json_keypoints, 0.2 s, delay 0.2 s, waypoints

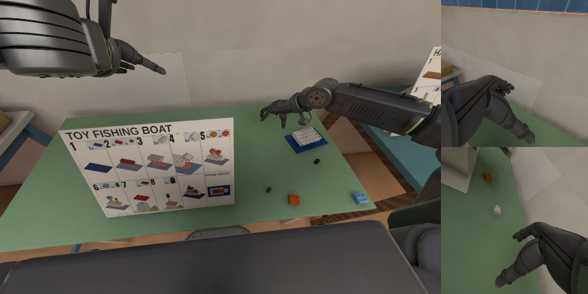R 517 -256 96, 10 -9 -99, 60 80 -1, 76, tips 12 -6 105, 19 82 107, 5 84 105, -8 34 55, -18 33 50. L 477 125 364, 53 -51 -67, -69 -73 1, 81, tips 13 10 103, 18 -89 104, 3 -89 105, -11 -90 102, -24 -88 86. Base. Camera 122 -7 535, 56 -5 -83, -10 -100 0
{"right": {"points": [504.7, -246.0, 215.3, 487.5, -294.6, 96.7, 545.8, -217.9, 96.0], "thumb": [12.3, -5.9, 104.6], "index": [19.5, 81.9, 106.5], "middle": [5.0, 84.4, 105.4], "ring": [-8.4, 34.1, 55.5], "little": [-17.9, 32.9, 49.7]}, "left": {"points": [413.0, 186.3, 444.3, 442.7, 88.3, 364.0, 511.6, 161.6, 363.1], "thumb": [12.6, 10.3, 103.3], "index": [17.7, -89.0, 104.3], "middle": [3.3, -89.5, 105.3], "ring": [-10.5, -90.1, 102.1], "little": [-23.7, -87.9, 85.7]}, "base": [0.0, 0.0, 0.000]}

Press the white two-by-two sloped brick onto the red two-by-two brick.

{"right": {"points": [541.1, -187.1, 206.3, 527.7, -233.9, 86.5, 559.0, -143.1, 86.1], "thumb": [11.9, -5.5, 104.6], "index": [19.8, 84.9, 105.4], "middle": [5.0, 84.5, 105.4], "ring": [-8.5, 34.1, 55.1], "little": [-17.8, 32.5, 50.1]}, "left": {"points": [412.3, 186.6, 444.4, 442.1, 88.5, 364.3, 511.0, 161.7, 363.3]}, "base": [0.3, 0.9, 0.000]}
